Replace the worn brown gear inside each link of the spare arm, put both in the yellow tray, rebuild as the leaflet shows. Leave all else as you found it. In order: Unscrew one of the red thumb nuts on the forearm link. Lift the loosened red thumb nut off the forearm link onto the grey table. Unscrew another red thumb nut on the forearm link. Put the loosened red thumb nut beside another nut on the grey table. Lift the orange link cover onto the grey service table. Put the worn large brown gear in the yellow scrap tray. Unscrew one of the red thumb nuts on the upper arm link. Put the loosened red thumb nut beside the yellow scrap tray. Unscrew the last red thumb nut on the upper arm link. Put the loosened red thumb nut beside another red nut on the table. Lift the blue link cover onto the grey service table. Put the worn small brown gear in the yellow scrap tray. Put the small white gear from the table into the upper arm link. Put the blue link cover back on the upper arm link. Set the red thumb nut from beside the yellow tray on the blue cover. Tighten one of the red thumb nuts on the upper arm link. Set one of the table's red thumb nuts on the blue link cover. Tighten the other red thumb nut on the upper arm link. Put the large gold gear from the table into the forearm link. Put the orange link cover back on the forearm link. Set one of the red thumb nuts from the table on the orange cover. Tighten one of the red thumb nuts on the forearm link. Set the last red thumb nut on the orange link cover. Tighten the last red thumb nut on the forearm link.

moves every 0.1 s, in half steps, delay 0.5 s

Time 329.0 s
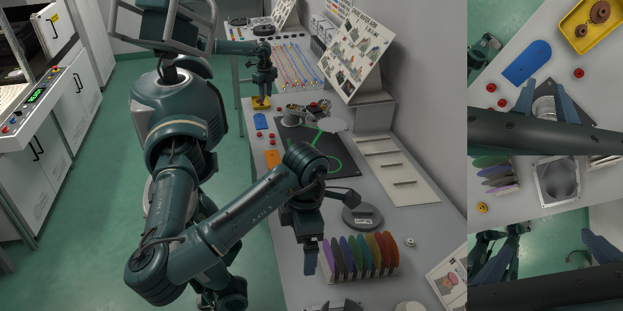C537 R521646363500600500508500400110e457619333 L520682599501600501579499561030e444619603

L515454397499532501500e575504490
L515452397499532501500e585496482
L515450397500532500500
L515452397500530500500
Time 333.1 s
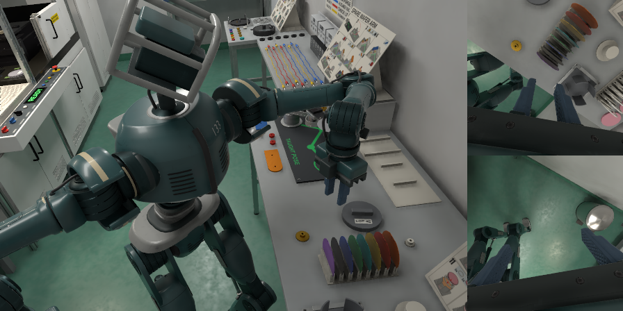C537 R414646305500600500426500432110e354619335 L545646394500600500549500413030e574612465

hold
hold
hold
hold
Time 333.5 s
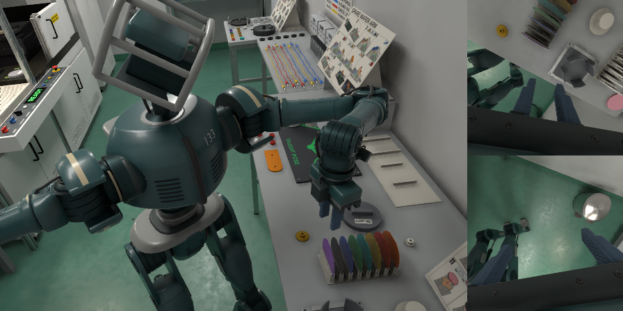C537 R397647305500600500419500442110e340619344 L539646378500600500538500407030e575612443

hold
L517506508500496500500
L538516521500490500500
L565528536500482500500
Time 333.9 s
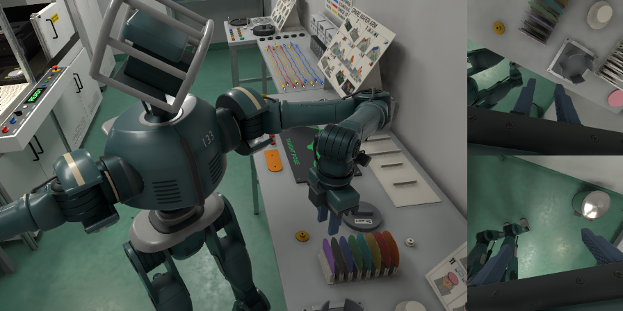C537 R395646305500600500418500443110e338619345 L538646376500600500536500407030e575612438

L587538549501478499500
L599542556501474499500
L604544557500472500500
L604542557500472500500
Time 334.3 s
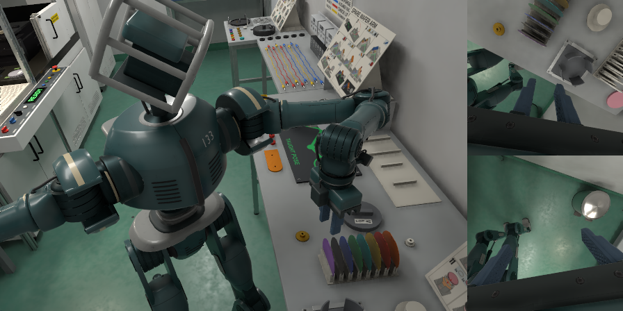C537 R395647305500600500418500443110e338619345 L540647377500600500538500408030e575612440

L602542556501472499500
L604542557501472499500
L602544556499474499500
L604544557499472499500
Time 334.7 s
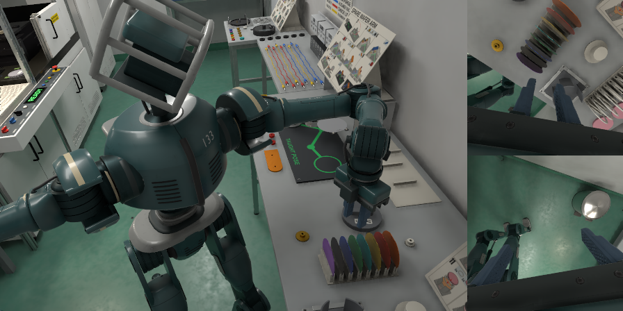C537 R395646305500600500418500443110e338619345 L558655388500600500553500415030e576617457

L601546554501472499500
L597554553501470499500
L585560547501470499500
L558556532499478499500
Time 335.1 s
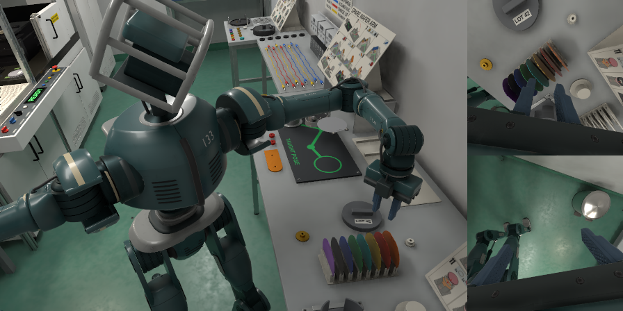C537 R395646305500600500418500443110e338619345 L580664400499600500570501428030e573620473

L530546515499488499500
L510526504
L501508499501498499500
hold
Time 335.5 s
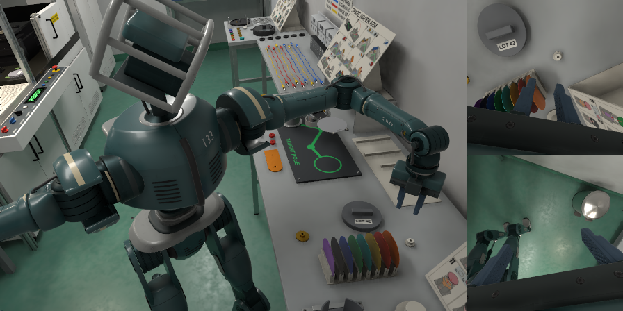C537 R395646305500600500418500443110e338619345 L601675412499600500583501445030e570621480

hold
hold
hold
L503512491499500501496
